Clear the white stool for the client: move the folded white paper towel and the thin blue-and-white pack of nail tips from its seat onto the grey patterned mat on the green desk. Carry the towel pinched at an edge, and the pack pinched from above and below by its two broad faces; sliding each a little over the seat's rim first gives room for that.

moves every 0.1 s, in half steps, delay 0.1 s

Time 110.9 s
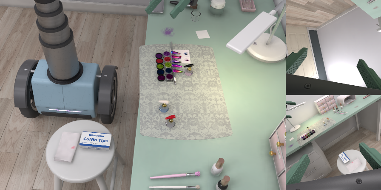C552 R379647426586536464457515411110e300674495 L518636434440535428558458431110e526655533

hold
L496506499502498501500
L490514499502496501494
L478532495503490503500
L467548491507484504493
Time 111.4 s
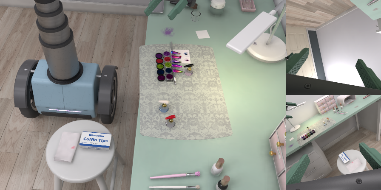C552 R379647426586536464457515411110e300674495 L516640433442535426562460432104e524657535

L455566489511478506500
L447580489512472508494
L443586487511470510500
L441584487511472510493
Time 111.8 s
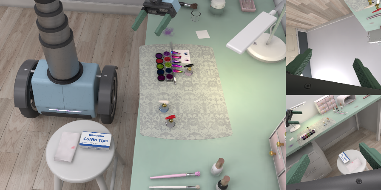C552 R379647426586536464457515411110e300674495 L507654431453539420574468441091e518661541

L441584487511472510500
L443586487511470510493
L444586490511470510500
L445582488511470512494
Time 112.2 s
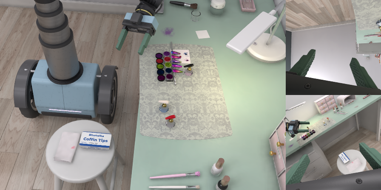C552 R379647426586536464457515411110e300674495 L494673428468542415588479457077e507668546

L443584487509470511500
L443586487509470511493
L446586486509468511500e337552488
L446586486509468511496e325536482
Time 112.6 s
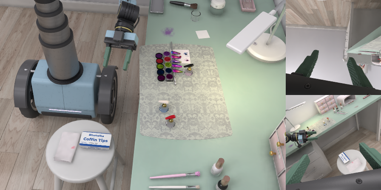C552 R379647426586536464456515411110e300674495 L480695425486546412598491480064e474683545

L449578489507472511500e349514484
L456568492505476510500e384500487
L466554493506482508500e415494489
L477534494504488506500e446494491
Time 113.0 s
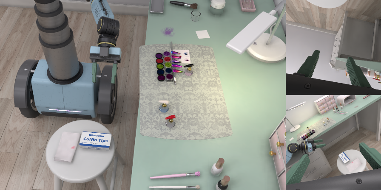C552 R379647426586536464456515411110e300674495 L470709423497549413600499496060e452685542

L488518498501492503500e472496495
L497508501500496500497e489500501
L501502503500500500497e498500499
L502500501
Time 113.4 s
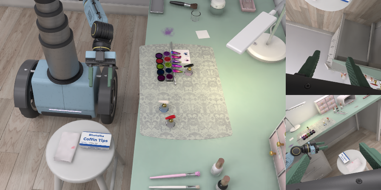C552 R379647426586536464457515411110e300674495 L468712423501550413600500501057e444684541

hold
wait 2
L500500500501500498500
L499502497501502496500
L497502497501506492500
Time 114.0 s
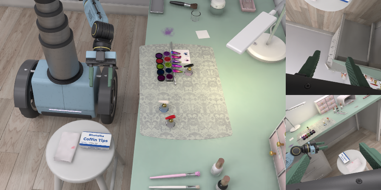C552 R379647426586536464457515411110e300674495 L468712423501550414600500501057e444684541

L497504497501510485500e505502497
L496508494502512480500
L494510492502514475500e501502492
L494510492501518473500e503502492
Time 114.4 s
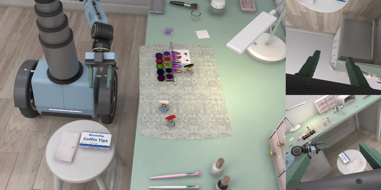C552 R379647426586536464457515411110e300674495 L467713422500551414599490494057e445685540

L492510491502522469500e503504491
L491512489502524463500e506506489
L489514488503526459500e506506487
L491516489502528454500e506506487
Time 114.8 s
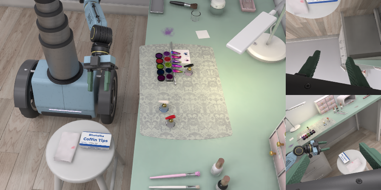C552 R379647426586536464457515411110e300674495 L466716419499553415592467478057e446686538

L490516486501532452500e507506485
L490518484502536448500e508506484
L489518484504538444500e508506482
L489518484502540442500e508506482
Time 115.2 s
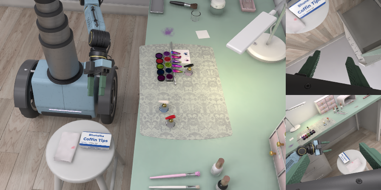C552 R379647426586536464457515411110e300674495 L463720416498556417561435455057e448687533

L488520485503542440500e508506482
L489518484502544437500e510506482
L491520482502546437500e511506480
L491520482502546435500e509506480
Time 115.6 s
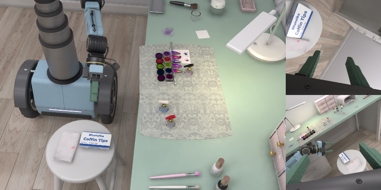C552 R379647426586536464457515411110e300674495 L461724412497559419509420441057e450689529

L491518482501548433500e509506480
L490520484502552431500e509504478
L491520482504552432500e510504476
L491518482504552432500e510504476
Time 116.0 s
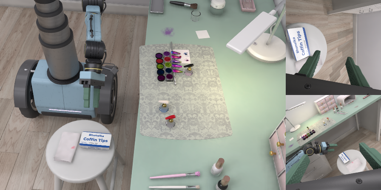C552 R379647426586536464457515411110e300674495 L459728408498562422449432448057e452690525

L493518483502552431500e509504478
L497518484502554431500e509504478
L497516482503554434500e509504478
L497516484504552436500e509502478
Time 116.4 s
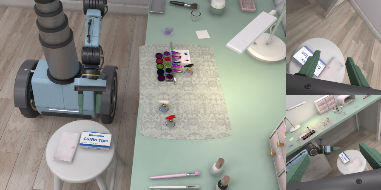C552 R379647426586536464456515411110e300674495 L458732404499565424407472477057e454691520

L499516485504550436500e509502478
L499514485504550436500e509502480
L501514485504550438500e509502480
L501512485504548442500e508500482
